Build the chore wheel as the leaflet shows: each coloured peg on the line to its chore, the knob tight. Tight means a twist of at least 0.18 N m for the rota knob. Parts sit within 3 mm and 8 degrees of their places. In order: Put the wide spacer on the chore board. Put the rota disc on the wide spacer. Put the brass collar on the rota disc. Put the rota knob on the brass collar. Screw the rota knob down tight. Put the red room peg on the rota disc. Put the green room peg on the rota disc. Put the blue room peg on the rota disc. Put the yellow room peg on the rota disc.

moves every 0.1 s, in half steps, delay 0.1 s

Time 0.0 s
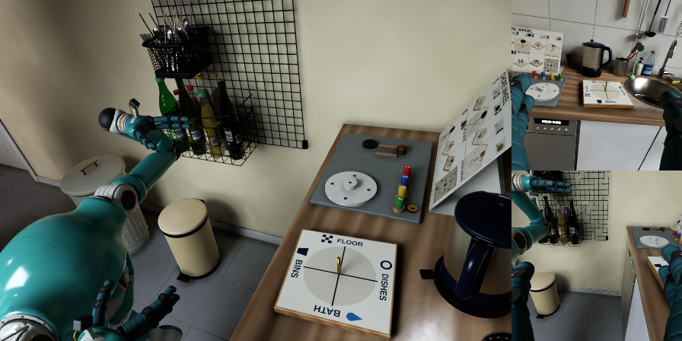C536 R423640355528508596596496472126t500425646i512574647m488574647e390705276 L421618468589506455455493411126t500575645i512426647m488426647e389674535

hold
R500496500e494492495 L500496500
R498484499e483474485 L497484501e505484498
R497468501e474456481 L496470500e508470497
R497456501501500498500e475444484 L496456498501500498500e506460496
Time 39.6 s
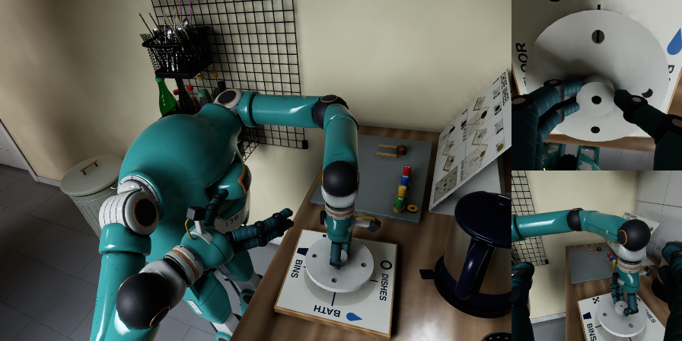C536 R483607370561508579579496439126t500425646i512574647m488574647e408666326 L526671391499600501465501406031t500525645i512478646m488477647e533617465

L499532502
L500520500
L500510500
hold
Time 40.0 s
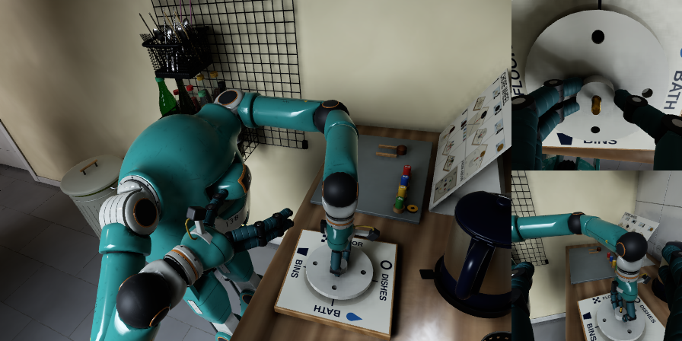C536 R483607370561508579579496439126t500425646i512574647m488574647e408666326 L526678391499600501465501406031t500525645i512478646m488477647e534621465

hold
Lt500483494i500513497m500514496
Lt500489498i500504500m500510498
Lt500510506i500488504m500490504
Lt500535505i500471505m500467504
L500502500t500544501i500461502m500461502
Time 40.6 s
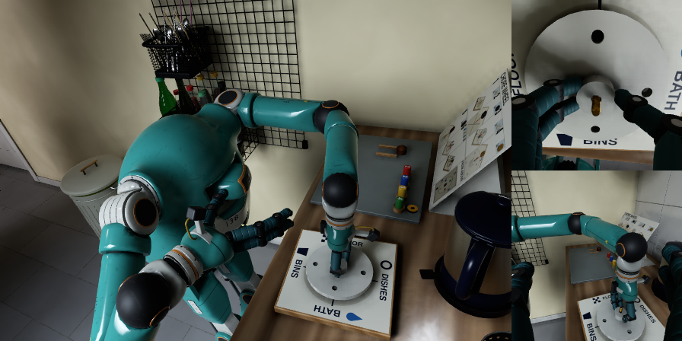C536 R483607370561508579579496439126t500425646i512574647m488574647e408666326 L526678391500600501465501406034t500527647i512476648m488475648e534621465

Lt500537495i500464497m500468497
Li500476495m500478495
Li500485496m500486496
Lt500504499
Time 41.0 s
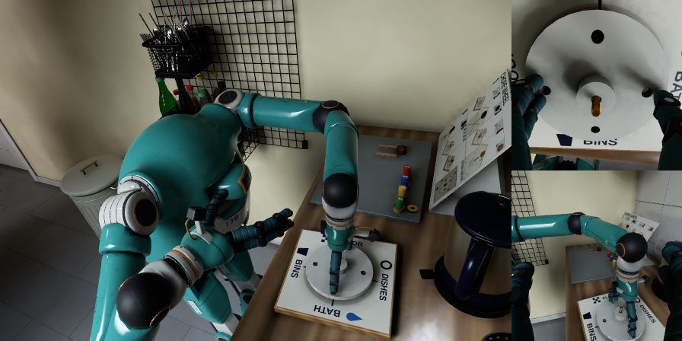C536 R483607370561508579579496439126t500425646i512574647m488574647e408666326 L526678391499600501465501406116t500570648i512437650m488437650e534621465

hold
L500496500t500496500i500503500m500504500
L500478500t500487500i500512500m500512500
L502458501
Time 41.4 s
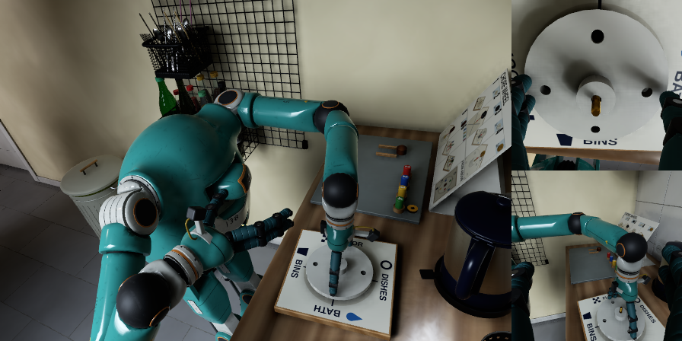C536 R483607370561508579579496439126t500425646i512574647m488574647e408666326 L526678391499600501465501406126t500574646i512427647m488428647e534621465

L513444510490502493500t500491499i500510499m500510499
L525440523480504486500t500493499i500510499m500510499
L534456536475506482500t500494500i500510500m500511500
L541478539472506480500t500494500i500511500m500512500
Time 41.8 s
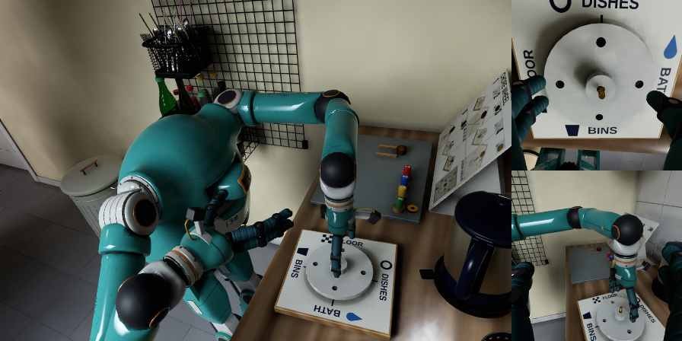C536 R483607370561508579579496439126t500425646i512574647m488574647e408666326 L529666393505600493463496407101t500560646i512442647m488443647e536615471

L543492540473506478500t500493500i500512498m500513497
L542498538474506475500t500492500i500511494m500512492
L540500537475506473500t500492500i500513488m500513485
L539502539478506472500t500492498i500512486m500511487
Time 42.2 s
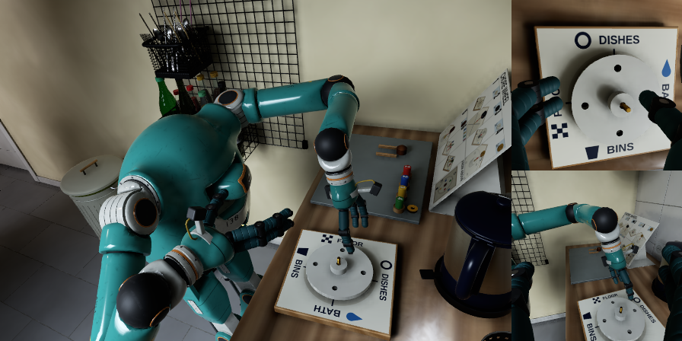C536 R483607370561508579579496439126t500425646i512574647m488574647e408666326 L538663402521594472457484411077t500552646i512457644m488459643e542614490

L543504540481506471500t500491494i500510490m500504493
L547506545483506470500t500491490i500503495m500504497
L559508552490508469500t500489487i500503498m500503499
L569512559500508471500t500489490i500502500
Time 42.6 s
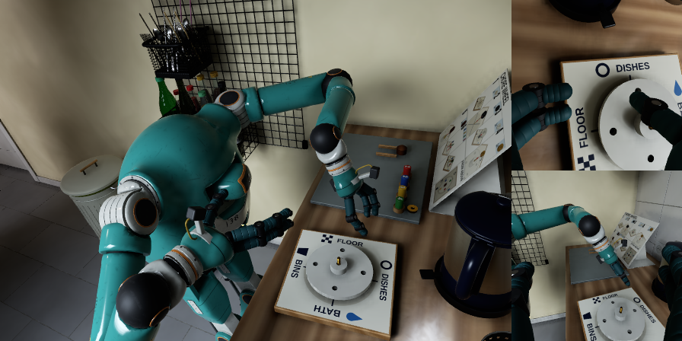C536 R483607370561508579579496439126t500425646i512574647m488574647e408666326 L548663410540581457449481416054t500540640i512470631m488469631e544616508

L576516565510506478500t500493499i500503499m500502499e491494565
L579518566518506484500t500505504i500501500m500501500e490488553
L580520565527508495500t500502499e491486538
L579524562531508506500t500499496
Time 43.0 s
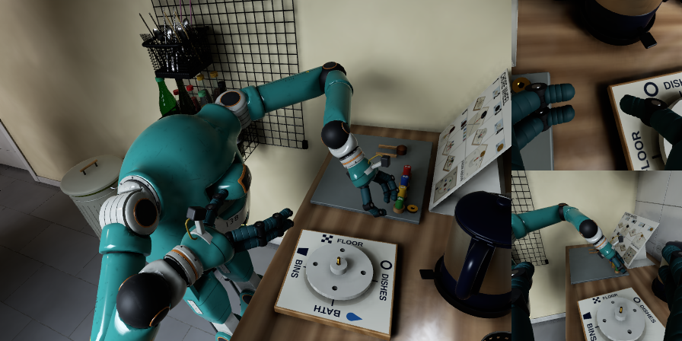C536 R483607370561508579579496439126t500425646i512574647m488574647e408666326 L565666425551576460442496419043t500532634i512473630m488472630e542616522

L578526559531506515500t500496496
L573530557529506518500t500500499i500501500m500501500
L555526544520506514500t500496499i500505499m500505499
L535524530514504509500t500498499i500499500m500500501
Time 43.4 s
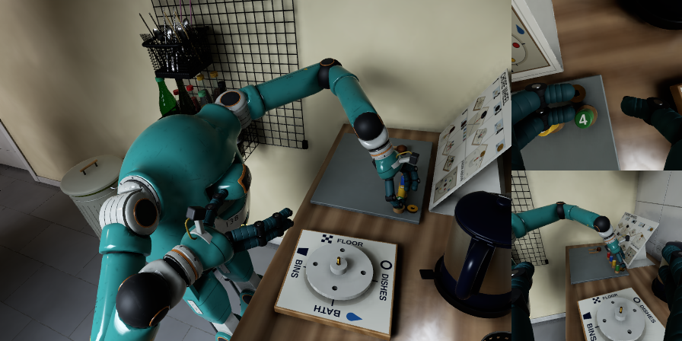C536 R483607370561508579579496439126t500425646i512574647m488574647e408666326 L582673438542588476437509423042t500531630i512473630m488472630e541615525

L517514515m500499500
L505506504502500501500
hold
L500500500m500499500
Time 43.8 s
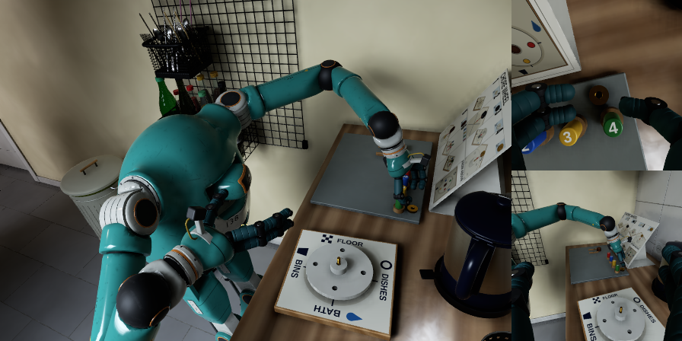C536 R483607370561508579579496439126t500425646i512574647m488574647e408666326 L586676442538591480435510424039t500529629i512472630m488473630e542616524

hold
L501506498504500506500
L501512498507500512500
L503516499510498520500
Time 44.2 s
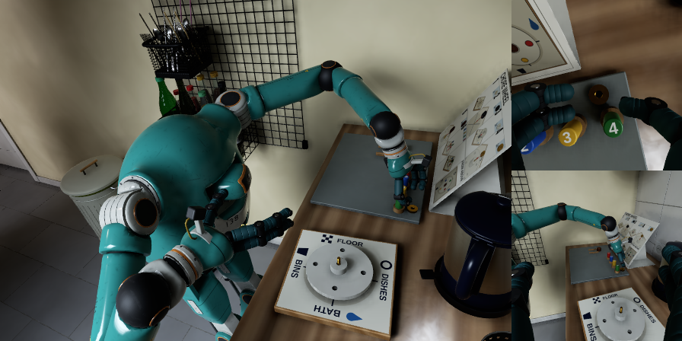C536 R483607371561508579579496439126t500425646i512574647m488574647e408666326 L586677442534592482435510425040t500529629i512472630m488472630e542616524

L504518500514498527500
L503518499515500529500
L501516498516500527500
L502516496515500525500
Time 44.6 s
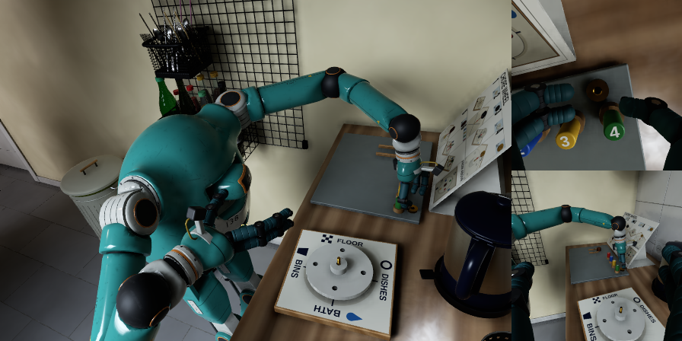C536 R483607370561508579579496439126t500425646i512574647m488574647e408666326 L587681443515599492434504425040t500529629i512472630m488472630e544618515

L504518497511500523500
L502526501508500515500
L500534500506500507500
L500532500501500503500
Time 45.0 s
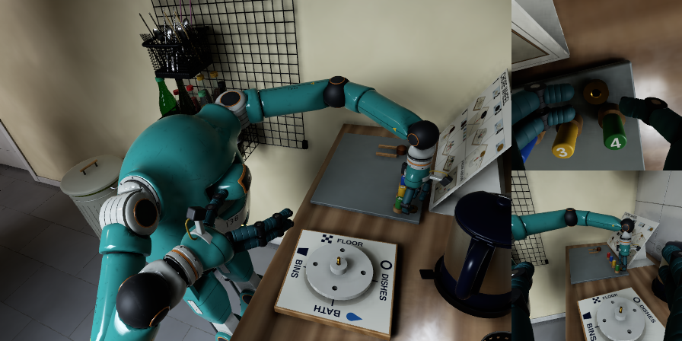C536 R483607370561508579579496439126t500425646i512574647m488574647e408666326 L587686443501600500434501425040t500529629i512472630m488472630e544622505

L500524500
L500512500
hold
L500500500
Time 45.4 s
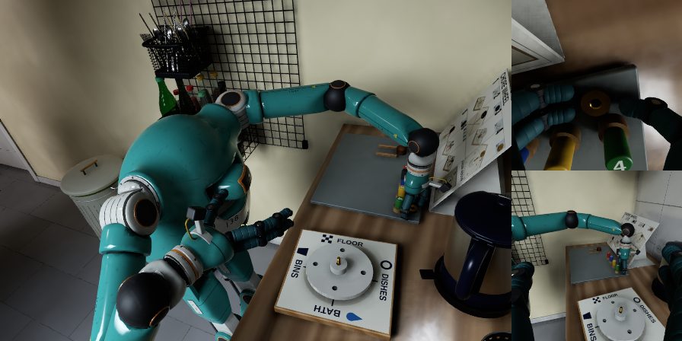C536 R483607370561508579579496439126t500425646i512574647m488574647e408666326 L587691442500600500434500425040t500529629i512472630m488472630e545624503

hold
Lt500496500i500504500m500504500
Lt500495500m500505500
Li500505500
Lt500497500i500504500m500505500
Li500504500m500505500
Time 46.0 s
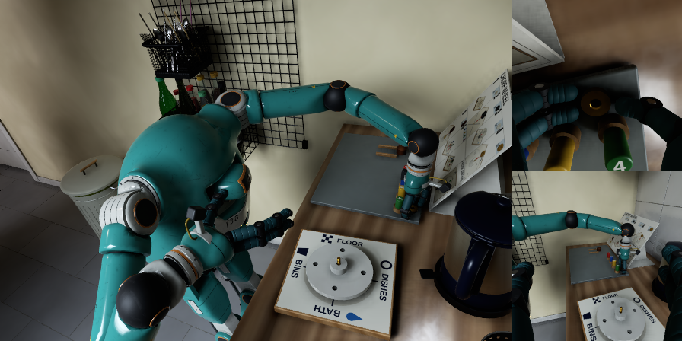C536 R483607370561508579579496439126t500425646i512574647m488574647e408666326 L587691442500600500434500425032t500525629i512476630m488476630e544624504

Lt500498500i500504500
Lt500497500i500504500m500505500
Lt500497500i500504500m500505500
Lt500496500i500504500
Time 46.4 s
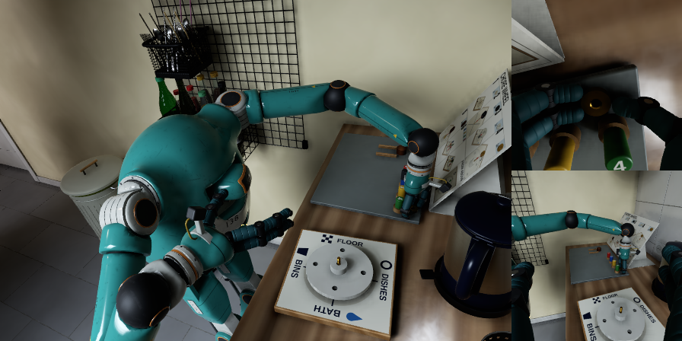C536 R483607370561508579579496439126t500425646i512574647m488574647e408666326 L587691442500600500434500425025t500522629i512480630m488481630e544624504

Lt500501500i500504501m500499500
L500502500i500504501
L500504500t500498499i500500499m500502499
Lt500495498i500501498m500504499
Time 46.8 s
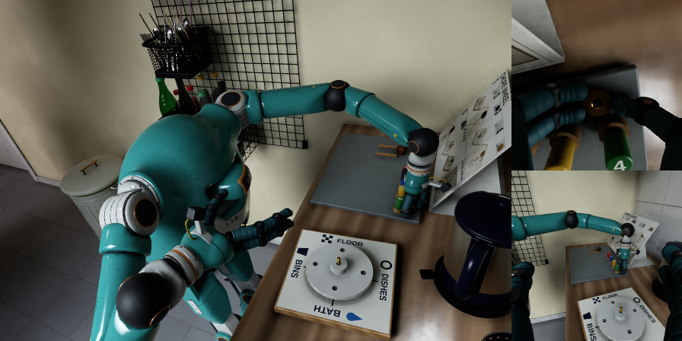C536 R483607370561508579579496439126t500425646i512574647m488574647e408666326 L587691442500600500434500425022t500522630i512484631m488482631e544624504

L500504500
hold
L500504500i500502499m500504499
Lt500495498i500503499m500505498
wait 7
L500488500
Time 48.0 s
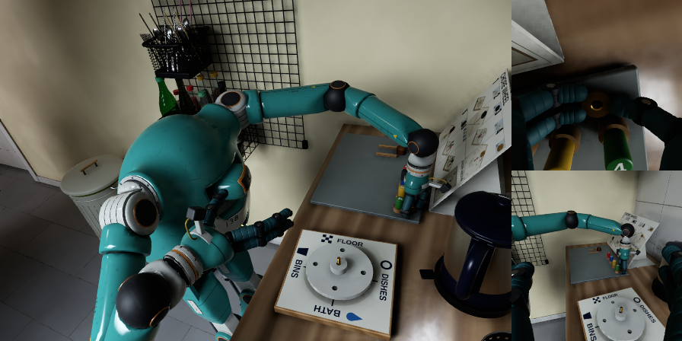C536 R483607370561508579579496439126t500425646i512574647m488574647e408666326 L587691442500600500434500425020t500521629i512484630m488483630e544625503

L496468498500498500500
L489440490500496500500
L476426480500494500500
L459428465500492500500
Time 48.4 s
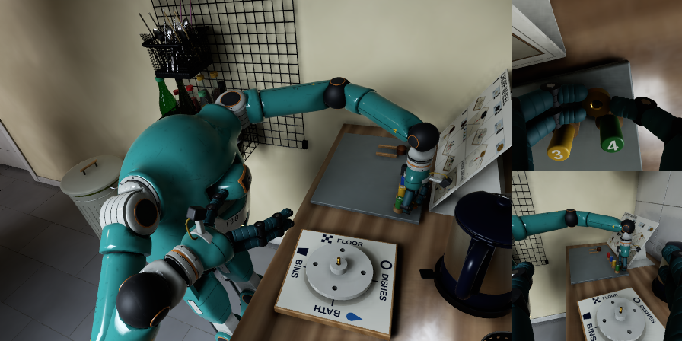C536 R483607370561508579579496439126t500425646i512574647m488574647e408666326 L586684442500600500435500424020t500520629i512484630m488483631e544621504

L443438453502490501500
L434452444502488501500
L431462441500488500500i500504498m500506498
L425470438499486502500
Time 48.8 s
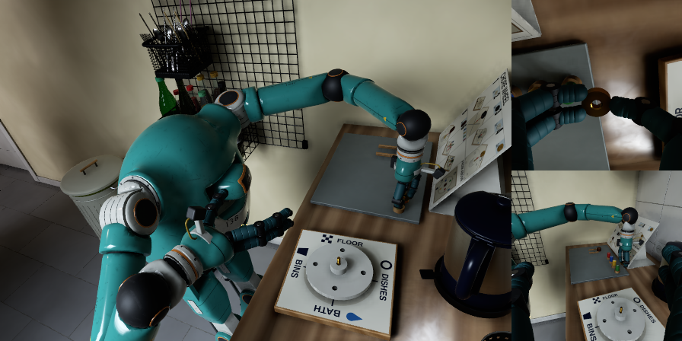C536 R483607370561508579579496439126t500425646i512574647m488574647e408666326 L574670432501600501441501419020t500520629i512484630m488483631e544614500

L424474435499486502500
L424480435500486500500
L424484437500486500500
L424490437499488502500
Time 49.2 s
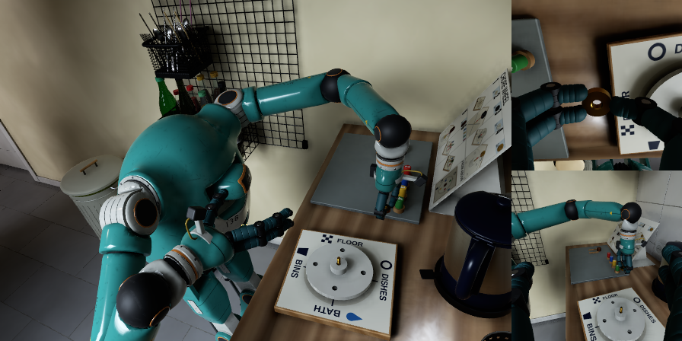C536 R483607370561508579579496439126t500425646i512574647m488574647e408666326 L557664418501600500450500414020t500520629i512484630m488483631e542610491

L424492435499488502500
L423498434500488500500e478488439
L422504436500488500500
L426518441500490500500
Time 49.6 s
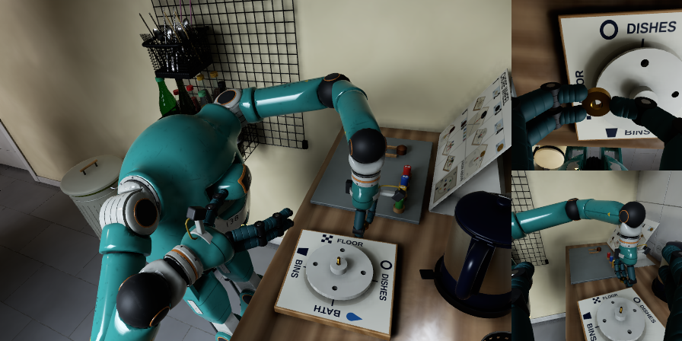C536 R483607371561508579579496439126t500425646i512574647m488574647e408666326 L540663404500600500458500409020t500520629i512484630m488483631e538608478

L435530445499492502500
L457534464499494502500
L477534483500496500500
L492522494
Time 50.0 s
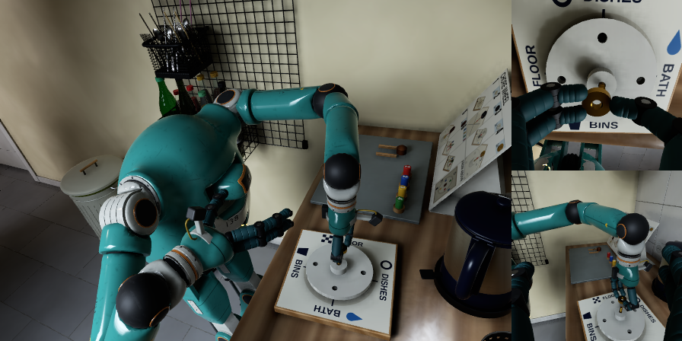C536 R483607370561508579579496439126t500425646i512574647m488574647e408666326 L527668392500600500464500407020t500520629i512484630m488483631e533610466

L498508499
hold
hold
Lt500496499m500506496
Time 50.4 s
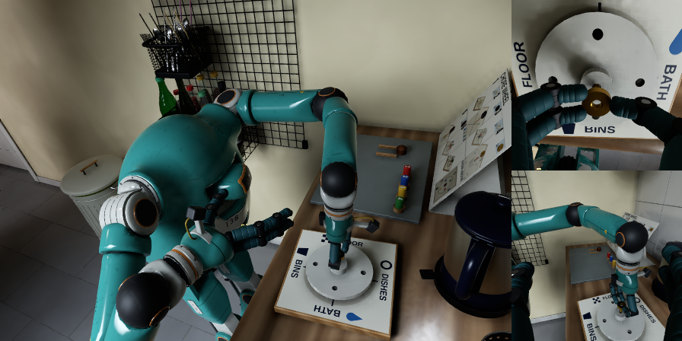C536 R483607370561508579579496439126t500425646i512574647m488574647e408666326 L525671391500600500465500406020t500520629i512484630m488483631e533612465

L500502500501500503500
L499506502505500504500
L499510502
L500510500502500501500
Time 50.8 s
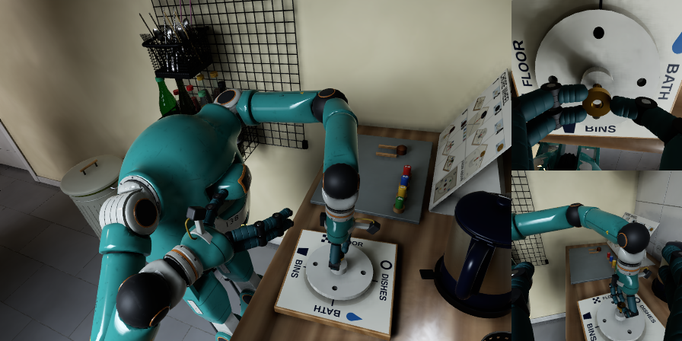C536 R483607370561508579579496439126t500425646i512574647m488574647e408666326 L525672392498600502465501406020t500521630i512484630m488483630e533612465

L500510500
L500510500
L500512500
L500512500
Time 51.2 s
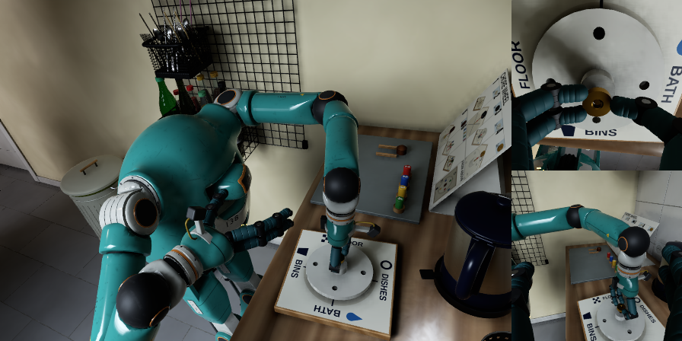C536 R483607370561508579579496439126t500425646i512574647m488574647e408666326 L525674392498600502465501406020t500521630i512484630m488483630e533614465

L500510500
L500510500
L500510500
L500510500
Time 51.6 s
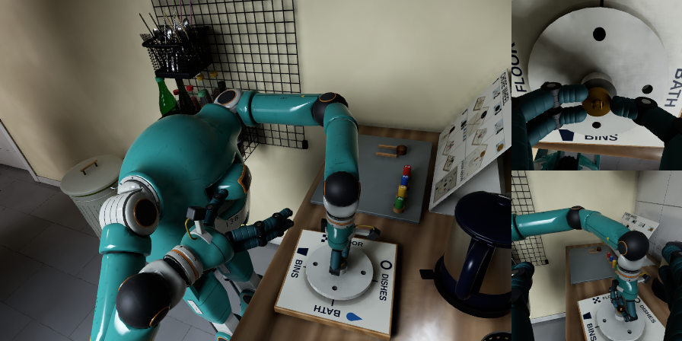C536 R483607370561508579579496439126t500425646i512574647m488574647e408666326 L525677392498600503465502406020t500521630i512484630m488483630e533615464

L500510500
L500510500
hold
L500500500
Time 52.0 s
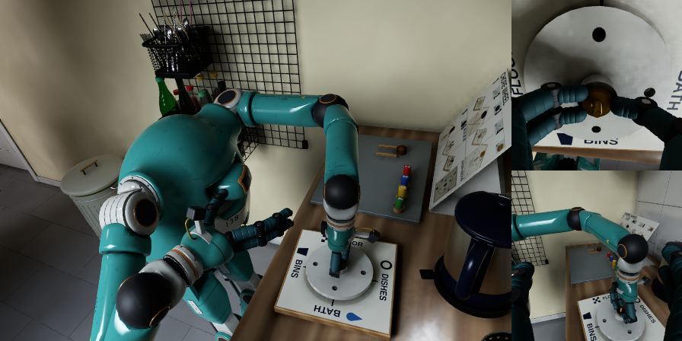C536 R483607371561508579579496439126t500425646i512574647m488574647e408666326 L525678392498600502465501406020t500521629i512484630m488483630e533616464

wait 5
Lt500497499i500503498m500504498
Lt500499500i500501500m500501500
Lt500501500i500499500m500499500
Lt500502500i500498500m500498500
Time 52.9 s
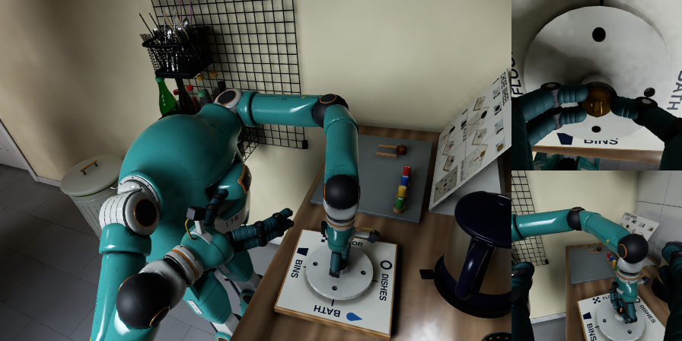C536 R483607370561508579579496439126t500425646i512574647m488574647e408666326 L525678392498600502465501406021t500521629i512484630m488483630e533616464

Lt500503500i500496500m500497500
Lt500505500i500495500m500496500
Lt500511500i500489500m500489500
Lt500512500i500490500
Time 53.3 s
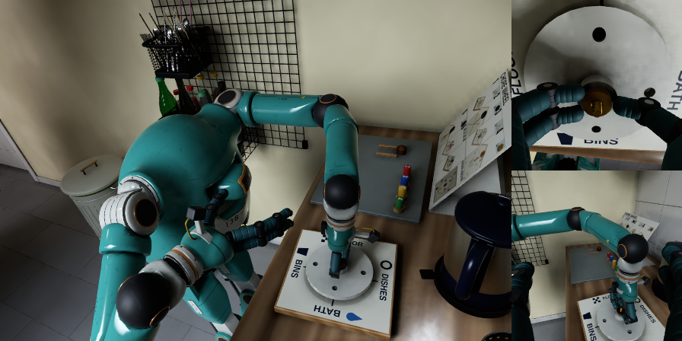C536 R483607370561508579579496439126t500425646i512574647m488574647e408666326 L525678392498600502465501406027t500524629i512480630m488480631e533616464

Lt500506500
Lt500499500
L500496500
L499480502
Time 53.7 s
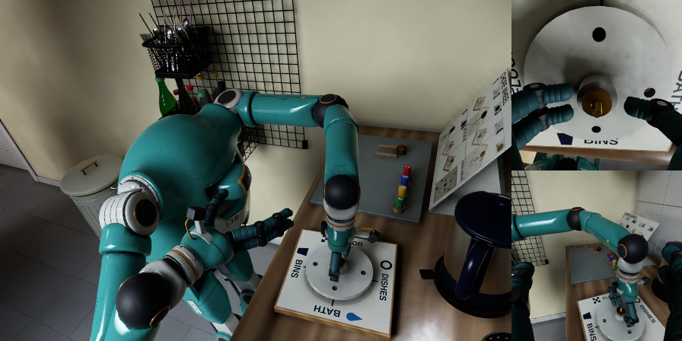C536 R483607370561508579579496439126t500425646i512574647m488574647e408666326 L525679392498600502465501406046t500533629i512471630m488471631e533616464

L504462506496502498500
L520456532488508492500
L535460561482514487500
L544472576479518483500
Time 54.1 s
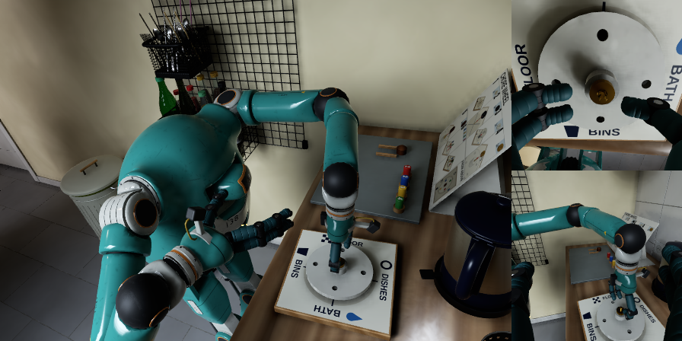C536 R483607370561508579579496439126t500425646i512574647m488574647e408666326 L527672394501600498463499407044t500531629i512470630m488470631e535612470

L545488579481518480500
L543496573483518476500
L539500567483518474500
L535502565486518473500
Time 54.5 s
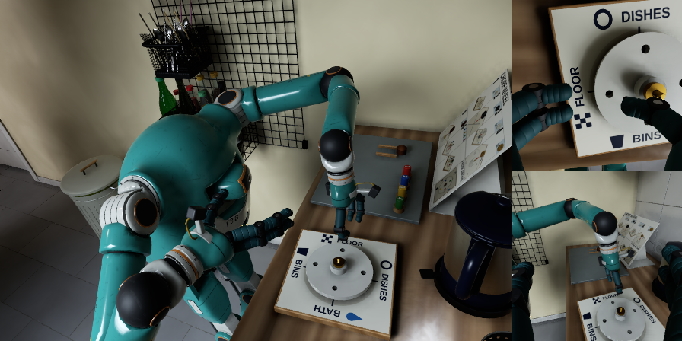C536 R483607370561508579579496439126t500425646i512574647m488574647e408666326 L537668411515597482449492414044t500531629i512470630m488470631e542609495

L535502565489518472500
L538502565493518472500
L537502566498518472500
L540502570504520473500
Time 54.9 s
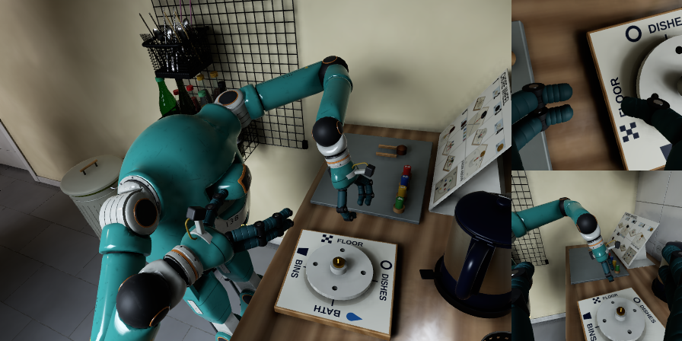C536 R483607370561508579579496439126t500425646i512574647m488574647e408666326 L546668425532590470437497423044t500531629i512470630m488470631e542609515

L545502572510520474500e480492575
L548502576517520477500e476484564
L548502576522522482500
L548504576523522484500
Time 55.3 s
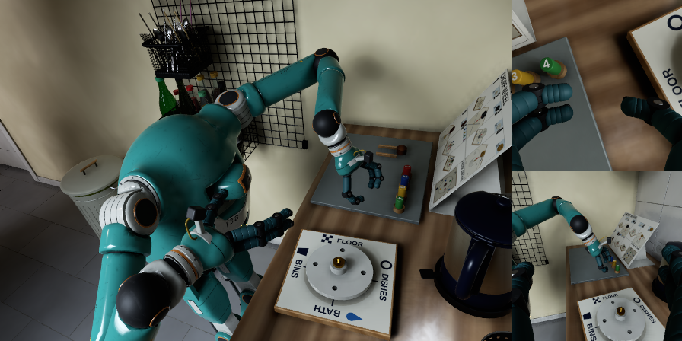C536 R483607370561508579579496439126t500425646i512574647m488574647e408666326 L556668441545585471427516434044t500531629i512470630m488470631e538607532

L547506578522522486500
L545506577523522484500
L546506575524520483500
L546506575524520483500
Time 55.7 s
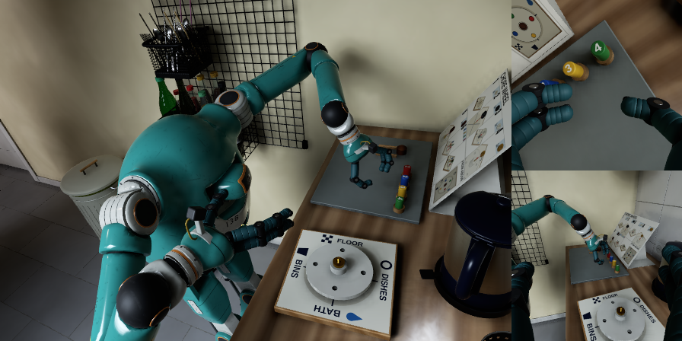C536 R483607370561508579579496439126t500425646i512574647m488574647e408666326 L566669459550583477420535452044t500531629i512470630m488470631e531606545

L548506576524520483500
L549508579527520486500
L550508581527520491500e468490534
L552508582528520498500
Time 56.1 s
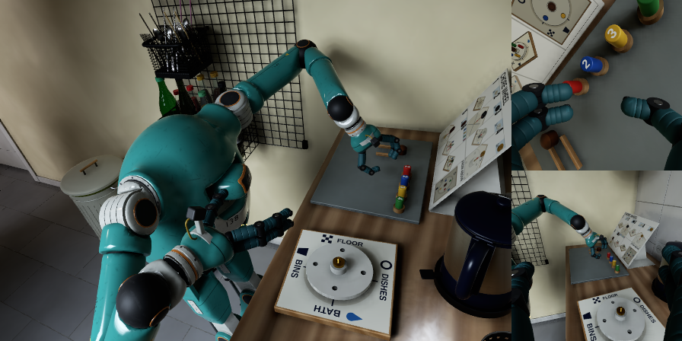C536 R483607370561508579579496439126t500425646i512574647m488574647e408666326 L577670476557580485419553473044t500531629i512470630m488470631e524606555

L552506582529518505500
L553514585528518511500
L557508585524518514500
L555510584521516517500
